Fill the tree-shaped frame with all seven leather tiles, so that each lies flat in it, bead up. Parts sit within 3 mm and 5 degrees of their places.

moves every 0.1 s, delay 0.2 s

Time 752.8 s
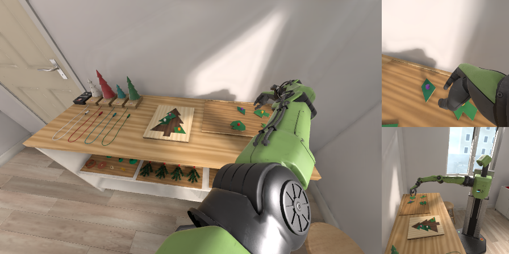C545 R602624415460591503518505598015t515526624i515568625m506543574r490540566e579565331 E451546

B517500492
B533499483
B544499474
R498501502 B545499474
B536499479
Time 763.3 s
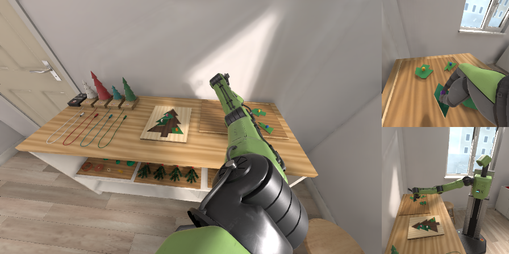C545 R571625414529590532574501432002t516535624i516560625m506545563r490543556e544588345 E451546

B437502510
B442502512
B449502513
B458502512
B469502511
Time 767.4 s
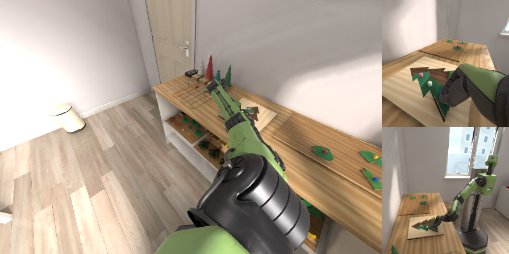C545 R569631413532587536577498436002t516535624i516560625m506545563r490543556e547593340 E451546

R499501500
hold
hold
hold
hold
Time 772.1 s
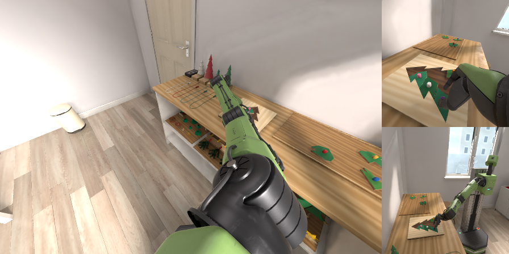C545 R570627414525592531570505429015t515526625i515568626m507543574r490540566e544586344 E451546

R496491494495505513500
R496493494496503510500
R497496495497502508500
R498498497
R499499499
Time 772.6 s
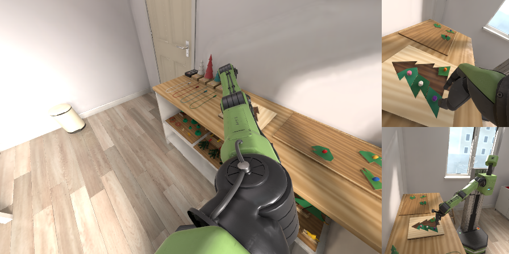C545 R568622411505598520560513421015t515526625i515568626m507543574r490540566e540574349 E451546

R499500500500500500500
hold
R500500500
R503503501502501497500
R507506502503503494500
R510509502505504490500
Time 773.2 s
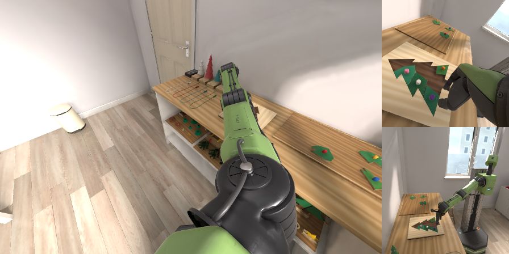C545 R567622411501598519559514420015t515526625i515568626m507543574r490540566e540572349 E451546

R512510502506505488500
R511508499506507488500
R510504496506509489500
R511502495506511492500
R512500496506513496500
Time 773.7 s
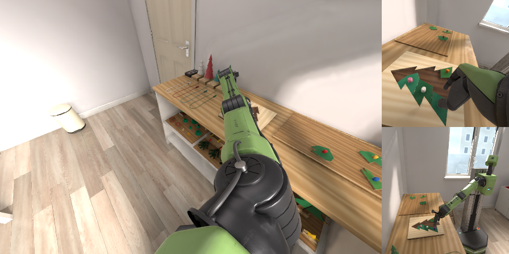C545 R573626411520594526554512417015t515526625i515568626m507543574r490540566e542578347 E451546

R509501498507513500500
R503501500506513504500
R489496496503513507500
R476489492499513507500
R474487491497510505500
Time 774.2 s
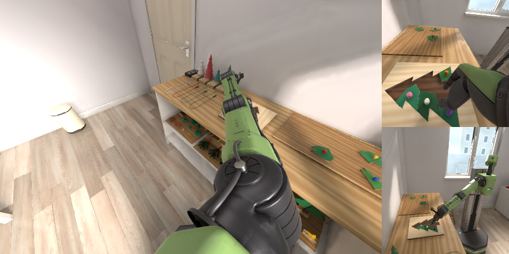C545 R578627410532590530534519408015t515526625i515568626m507543574r490540566e542576348 E451546

R484491494497506503500
R494496497
hold
hold
B500500499
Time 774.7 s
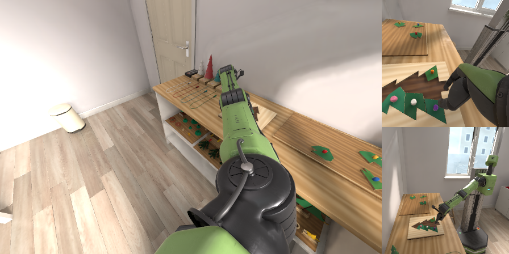C545 R569623407529593523518519403015t515526625i515568626m507543574r490540566e539572350 E451546

B501500490
B503500473
B506500455
R503500500 B507500442
B507500436
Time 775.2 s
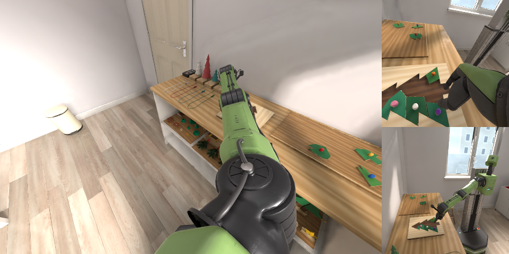C545 R569623407529593523518519403015t515526625i515568626m507543574r490540566e539572350 E451546

R501500499 B507500437
B507500445
B506500458
B503500475
R498499500 B497500488
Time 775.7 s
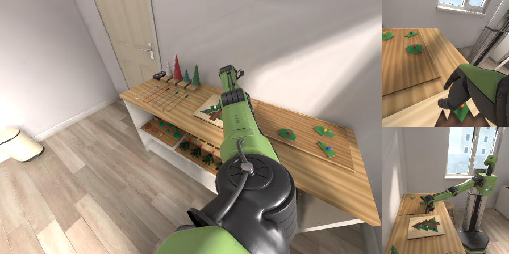C545 R569623407528593523518519403015t515526625i515568626m507543574r490540566e539572350 E451546

R497499500 B485500486
R500499499 B469501473
B456501461
B452502458
R502499498 B456501461
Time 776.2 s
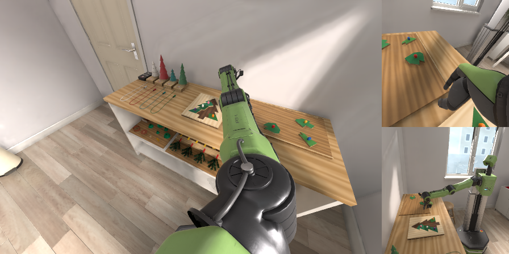C546 R569623406529593523518518403015t515526625i515568626m507543574r490540566e541572348 E451546

B468501471
R495500502500500500500 B486500487
R494500503
R494501503
hold
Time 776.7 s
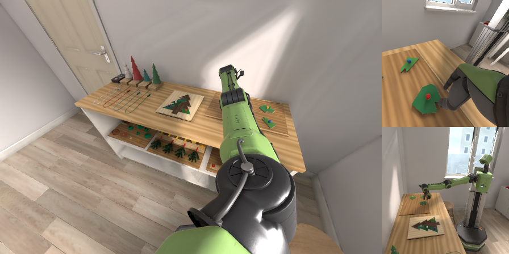C545 R569623407528593524518519404015t515526625i515568626m507543574r490540566e538572351 E451546

hold
hold
hold
hold
hold
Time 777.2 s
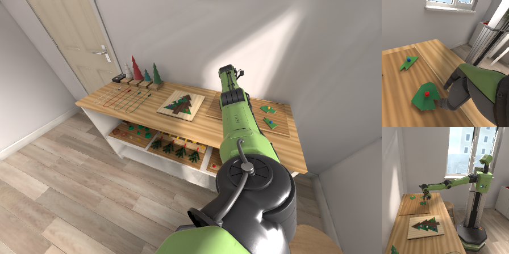C545 R569623407528593524518519403015t515526625i515568626m507543574r490540566e538572350 E451546

hold
hold
hold
hold
hold
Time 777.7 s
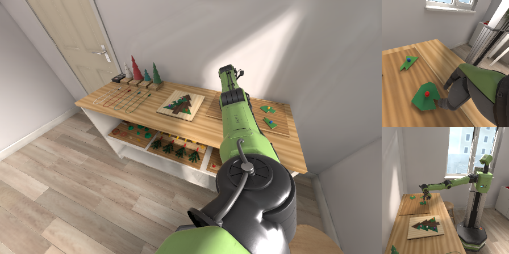C545 R569623407528593524518519403015t515526625i515568626m507543574r490540566e539572350 E451546

hold
R502501501500498498500
R505503502500496497500
R507504503500494495500
R508505504500492494500
R508506504500491494500
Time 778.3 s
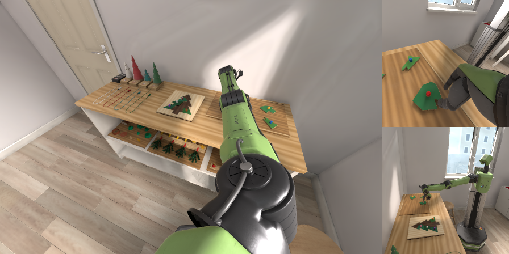C545 R570623408530592524521519404015t515526625i515568626m507543574r490540566e539573349 E451546

R508505503500491494500
R507505503499491494500
R507505502499491494500
R506505502499491494500
R505505502499491494500
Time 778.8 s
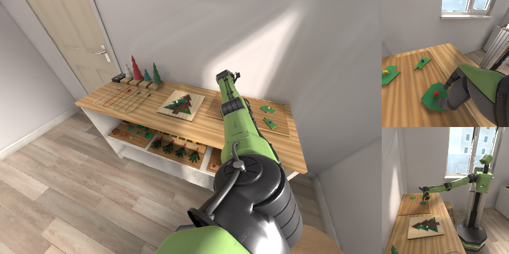C545 R574626410535589529538515409015t515526625i515568626m507543574r490540566e542580347 E451546

R504505502498491495500
R504506501498491495500
R504506501498491494500
R503506500498491495500
R503507500498493496500
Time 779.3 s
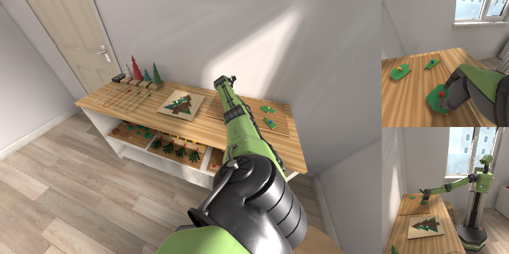C545 R577629411539586533554507416015t515526625i515568626m507543574r490540566e545587344 E451546

R503509499498496497500
R503510498499498498500
R503509498
R502507498
R501504498499500500500
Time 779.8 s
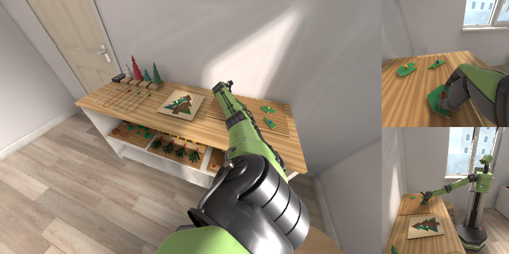C545 R579633411541584535563501423015t515526625i515568626m507543574r490540566e548591341 E451546

R501501499
hold
hold
hold
Rt500506500i500494500
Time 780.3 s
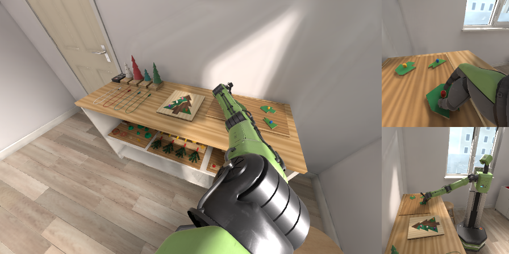C545 R580635410542584534564500423015t515526625i515568626m507543574r490540566e548592341 E451546

hold
Rt500506500i500493500
Rt500505500i501493500
Rt500505500i501493500
Rt500505500i501493500
Rt500504498i501494498
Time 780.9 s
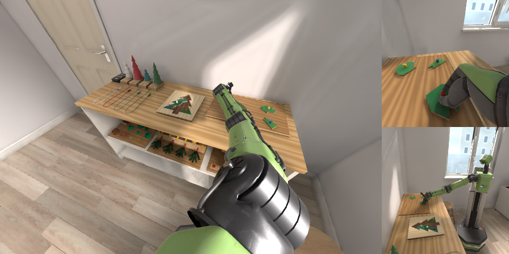C545 R580635410542584534564500423004t515532625i516560626m507543574r490540566e548592341 E451546

Rt500510497i501490496m500500498r500500498
Rt501515494i502485493m500500497r500500497
Rm500500497
Rt502516495i503485495m500500497r500500497
Rm500500497r500500497
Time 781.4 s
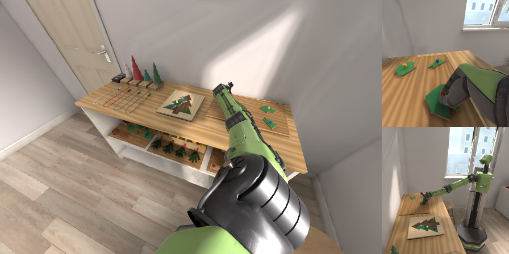C545 R580635410542584534564500423002t515533624i516558625m507544572r490540564e548592341 E451546

Rm500500497
Rm500500497r500500497
hold
R500498500m500500497r500501497
R500495500
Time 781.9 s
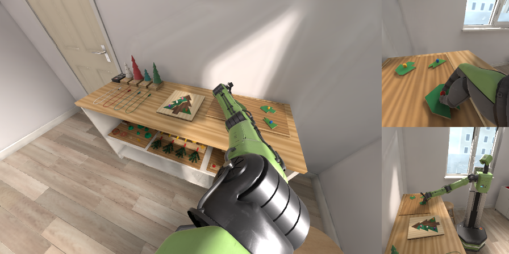C545 R580635410542584534564500423002t515534624i517558626m507544567r490540560e548592341 E451546

R500488500500501501500m500500497r500501498
R500479501499502503500
R500477501498502504500
R501481500498502504500m500501499r500501499
R501488500499501503500
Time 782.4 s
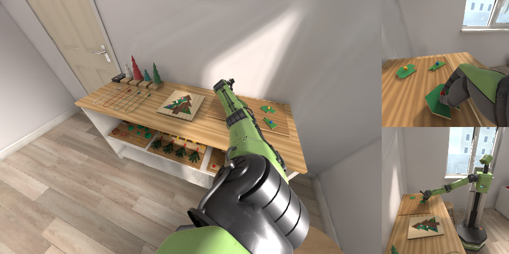C545 R580629410540586532562501422002t515534624i517558626m507544564r490542557e548590342 E451546

hold
R500499500
R500500500500500500500
Rt503515495r500501500
B504500499
B514500496
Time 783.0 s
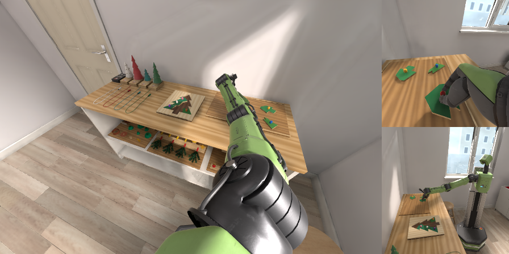C545 R580625411537588530561502421002t515534624i517558626m507545563r490543556e548586343 E451546

B529500492
B543500489
B552499487
B557499484
B557499485
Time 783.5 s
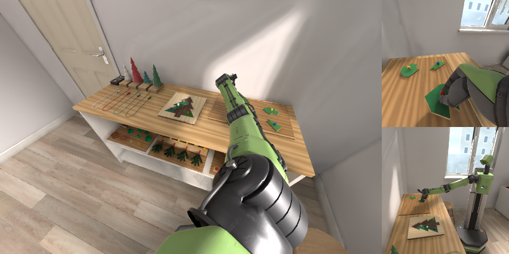C545 R580625411537588531561502421003t516534624i517558626m507545563r490543556e549586342 E451546

B553500487
B543500489
B530500491
B515500494
hold
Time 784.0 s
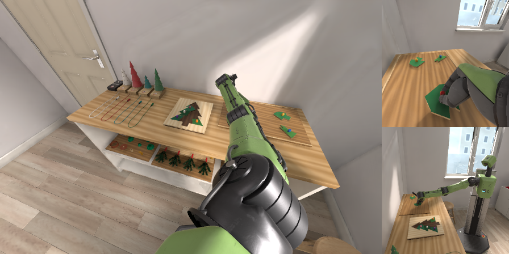C546 R581625410537588530561501421003t516534624i517558626m507545563r490543556e550586341 E451546

hold
hold
hold
R495500505501496499500
R492498508502492498500t503515495
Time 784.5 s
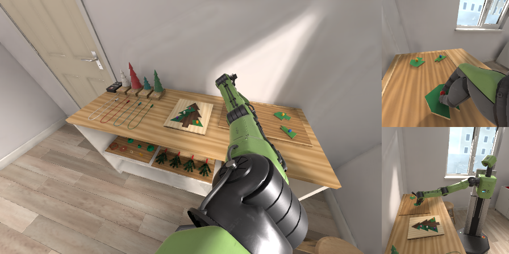C545 R580625411537588530561502421003t516534624i517558626m507545563r490543556e548586343 E451546

R487497512503487498500
R483497515503484497500
R480498515504483497500
R479498514504482496500
R478498513504482496500
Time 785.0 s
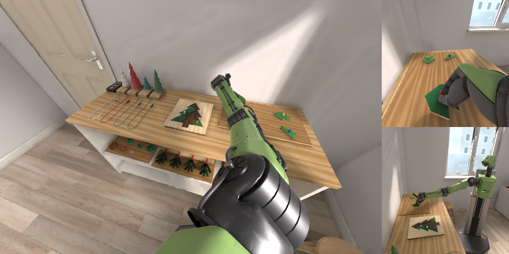C545 R574624417533585541576502435003t517534624i517558626m507545563r490543556e549589342 E451546

R478498511504482496500
R478498510504483496500
R478498509504483496500
R479499507505483496500
R479499506505483496500
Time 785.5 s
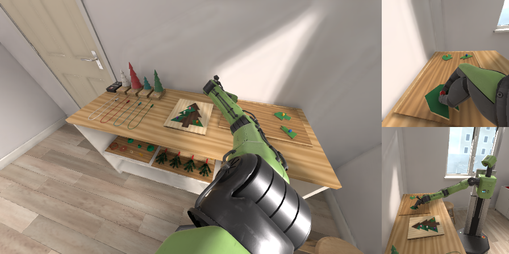C545 R562623424523579557593499464003t517534624i517558626m507545563r490543556e553594338 E451546

R480498505505483496500
R480498505505483496500
R481499504505483496500
R481499503506483496500
R482499503506483496500
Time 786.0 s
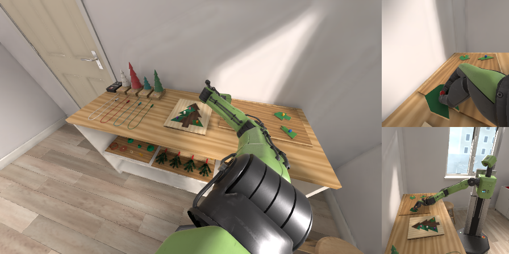C545 R550622427509572569600493494003t517534624i517558626m507545563r490543556e559597334 E451546

R483499503505483497500
R483499503505483497500
R484498503505482497500
R484499503505482497500
R485499503504482498500
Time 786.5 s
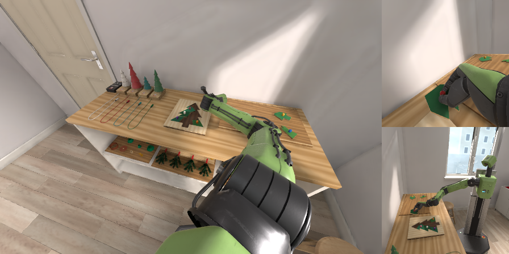C545 R540621429490564576596485525003t517534624i517558626m507545563r490543556e568594330 E451546

R485499504504482498500
R485499504503482498500
R485500504502482499500
R485500503501482499500
R485501503500482499500
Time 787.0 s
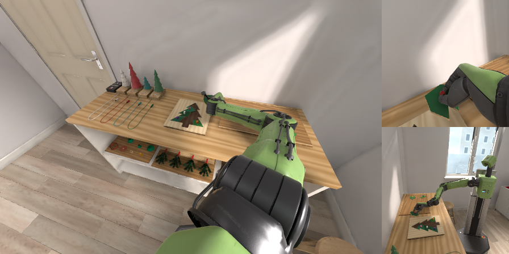C545 R532620431467560573581479554003t517534624i517558626m507545563r490543556e575584329 E451546

R486501502498482499500
R486501501497482500500
R485501500496482500500
R485501499495482500500
R486501497494482499500
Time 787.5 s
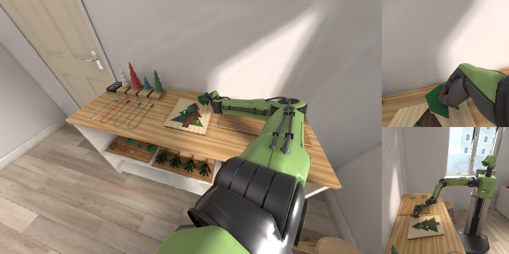C545 R523621431445562556558480579003t517534624i517558626m507545563r490543556e578571331 E451546

R486501495493483499500
R486501493492483500500
R486502491492483500500
R487502488492484500500
R488502486491484500500
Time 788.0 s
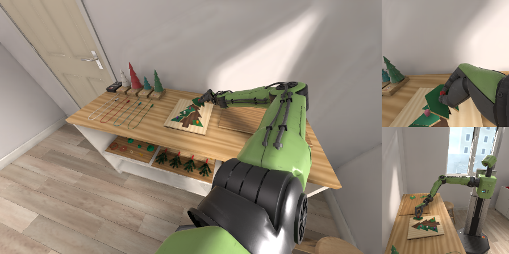C545 R515622428432568528530491595003t517534624i517558626m507545563r490543556e575559335 E451546

R489501484491484500500
R490502481490484500500
R492503480491485499500
R494508483494491498500
R495513487497497497500
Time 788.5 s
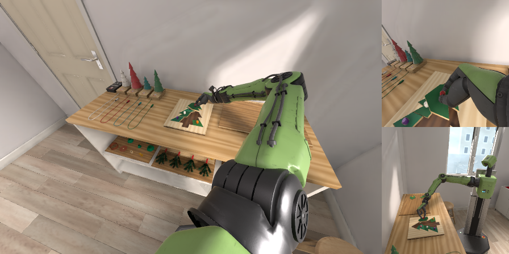C545 R509623418428570495500508600003t517534624i517558626m507545563r490543556e571553338 E451546

R497514492499501496500
R499513496501504496500
R500509498502504497500
R500505499
R501502500500501499500
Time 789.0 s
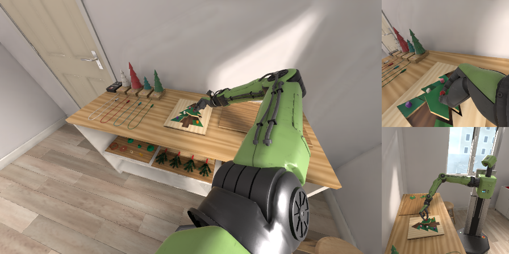C545 R507630413433573491499511599003t517534624i517558626m507545563r490543556e569552339 E451546

R500501500
hold
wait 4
R501500500
R504500499499499501500
R504500499
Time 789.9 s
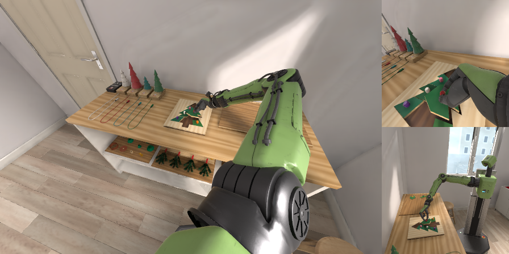C545 R507631413433574492500511599003t517534624i517558626m507545563r490543556e568552339 E451546

R502500499499499501500
R500500499501499500500
R499502499502500498500
R499504499503500497500
R499504499504500497500
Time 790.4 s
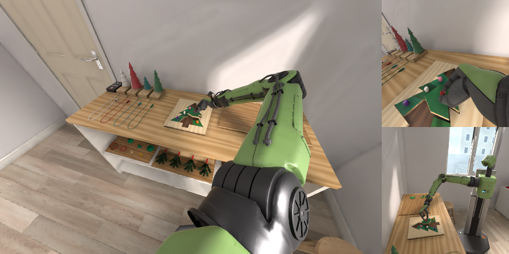C545 R509631412433573491499511599003t517534624i517558626m507545563r490543556e569553339 E451546

R499504499505500497500
R499504498504500497500t503514496i502484494
R499504498504500496500
R498504498505500495500
R498504499505501495500
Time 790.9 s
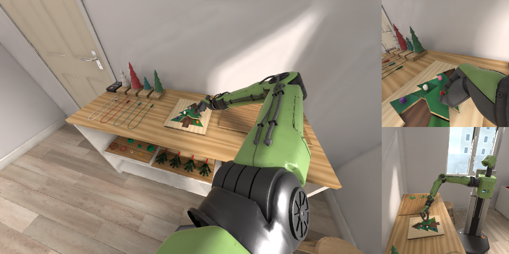C545 R508634412437578496499504600003t517534624i517558626m507545563r490543556e570553338 E451546

R498503499504501494500
R498503499502500495500
R499501499
hold
hold
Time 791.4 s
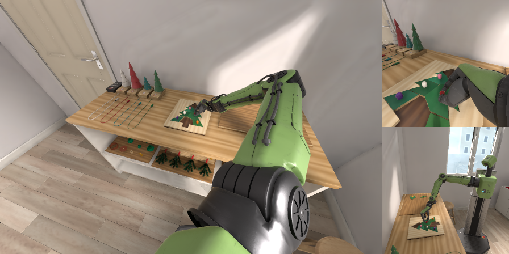C545 R508636412445583503500497600003t518534625i518558626m507545563r490543556e568552339 E451546

hold
hold
R500500499500499501500
R501499499500499502500t501511497i501488496
R501499500500499502500t500504499i500496499
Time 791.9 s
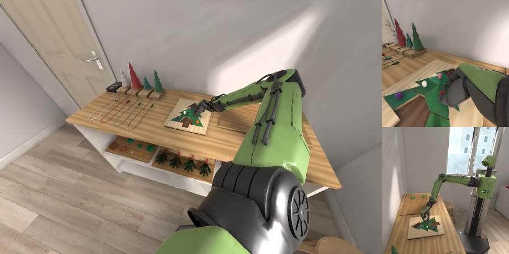C545 R508636411445583502500497600003t518534625i518558626m507545563r490543556e569552339 E451546

Rt500499500i500501500
R500499500t500498500i500502500
R500498500500499501500t500497500i500503500
R500497500500498501500t501496500i500504500
R501496500499498502500t499493499i499508499m500499505r500498504
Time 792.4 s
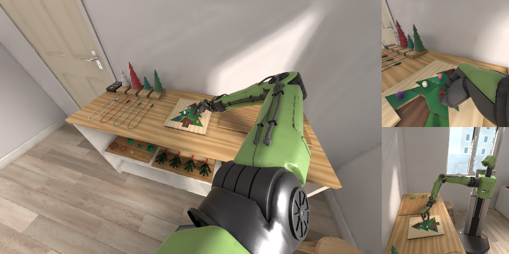C545 R508635411443582501498497600006t517532625i518560626m507545563r490543556e570553338 E451546

R501493501498496503500t498495499i498506499m500498507r500497506
R503490503497493504500m500498508r500497507
R513486508496490503500m499500506r500499506
R523482511497488501500i499500500m500500502r500500504
R524483508498490500500m500500502
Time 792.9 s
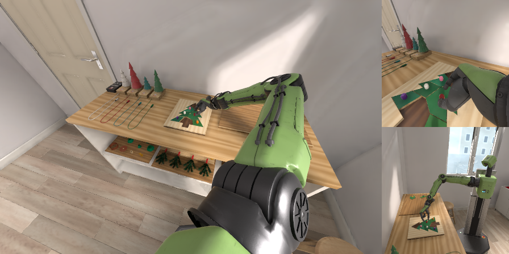C545 R509632412439579493489500599015t516525624i516568625m507542571r490540562e571554338 E451546

R518488504498493500500m500501502r500500501
R509494501m500501502r500500501
R503498501500499500500
R500499500
hold
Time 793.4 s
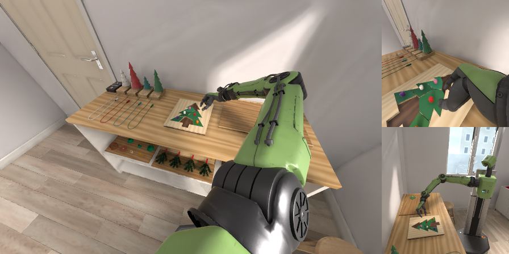C545 R518625415440578482476504597016t516525624i515568625m507543574r490540566e570553338 E451546

R501500500
R509501503500501499500
R520502507501503498500
R532503511501505497500
R541503512501506497500
R545502511502506497500
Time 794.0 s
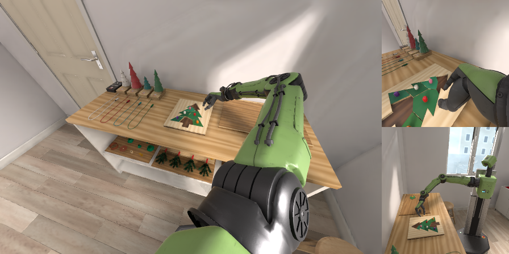C545 R525626417441579485479503598016t516525624i515568625m507544574r490540566e571554338 E451546

R546502510502507497500
R547501508501508497500
R547500505500508498500
R548499503500508499500
R548498502501509498500
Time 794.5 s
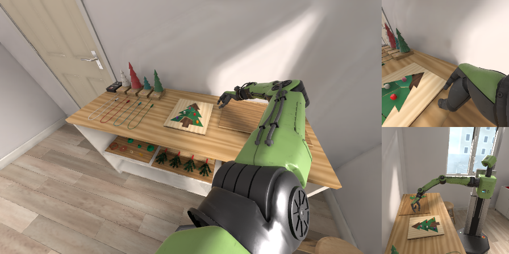C545 R549627423444582494492502600016t516525624i515568625m507544574r490540566e573558336 E451546

R548497500501509498500
R547496498501509498500
R546496496501509498500
R545495495501510498500
R537496495500508499500
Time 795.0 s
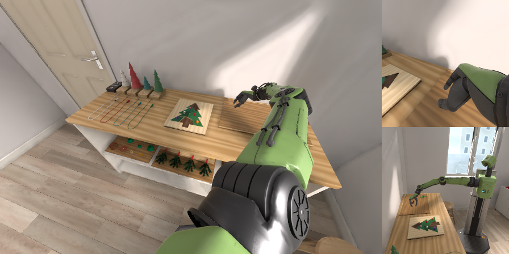C545 R575626423446584504508501600016t516525624i515568625m507544574r490540566e577563333 E451546

R527497496500506499500
R514499498
hold
hold
R499499499
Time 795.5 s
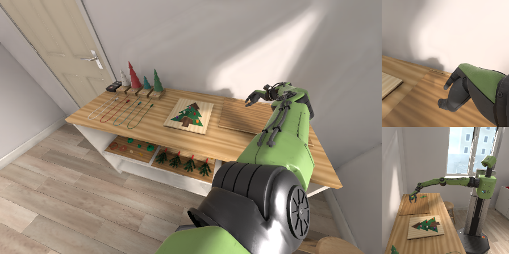C545 R590624422448585510519500598016t516525624i515568625m507544574r490540566e578566331 E451546

hold
B499500500
B493500497
B483500491
B470500484
B458501478
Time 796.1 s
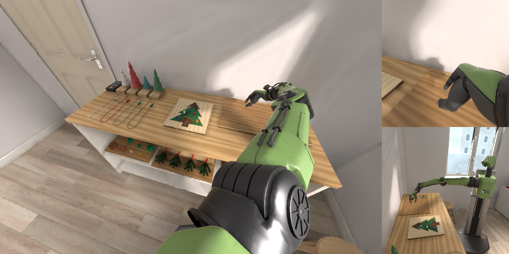C546 R591624422448585510519500598016t516525624i515568625m507544574r490540566e579566331 E451546

R503499497 B448501473
B441502470
B437502469
R501499499 B436502468
B437502468
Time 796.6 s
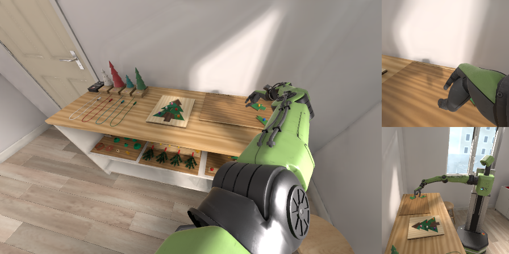C545 R590624422448585510519500598016t516525624i515568625m507544574r490540566e579566331 E451546

B440502469
B446501473
B454501477
R497500501 B465501481
R496500502 B477501487
